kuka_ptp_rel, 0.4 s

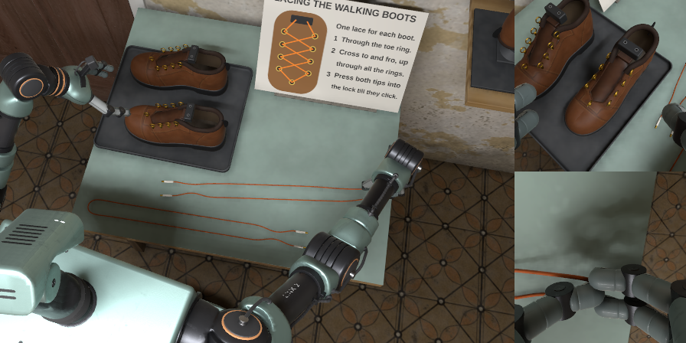R joints 44 20 39 14 -85 58, 600 -443 787, 0 0 -100, 27 -96 0, 0, tips 0 -6 130, 12 1 131, -12 3 131. L joints 19 32 125 55 -98 76, 520 231 1053, 48 -40 -78, -69 -73 -5, 100, tips 0 59 145, 12 -58 147, -12 -58 147. Torso joints 724. Base. Camera 41 -279 2144, 34 11 -93, 34 -94 1

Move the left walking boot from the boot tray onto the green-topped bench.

R: PTP_REL {A1 -8.15, A2 2.95, A3 19.65, A4 4.58, A5 -11.05, A6 3.81}
L: PTP_REL {A1 -0.04, A2 0.06, A3 0.10, A4 0.03, A5 0.02, A6 0.07}
L: GRIP(100.0)
